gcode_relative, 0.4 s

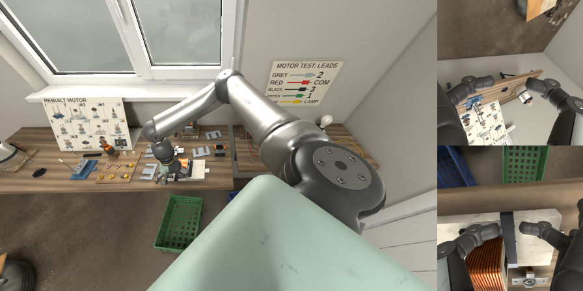R 507 -157 31, 1 -2 -100, 69 72 0, 23, tips 0 -22 128, 23 90 138, 0 19 130, -23 92 138. L 515 448 197, 58 28 -77, 34 77 54, 38, tips 0 29 129, 23 -103 129, 0 -27 131, -23 -101 131. Base. Head -45 49. Camera 110 -54 676, 47 -47 -75, -71 -71 0

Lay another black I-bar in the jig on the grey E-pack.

T1 G91 G1 X-9.8 Y21.9 Z10.3 A0.8 B0.4 C0.0 S22.6
T1 M100 (thumb) 0.0 1.0 -0.1
T1 M100 (index) 0.0 4.4 -4.1
T1 M100 (ring) 0.0 3.6 -2.8
T2 G91 G1 X-0.1 Y-0.3 Z0.2 A0.0 B0.0 C0.0 S38.5
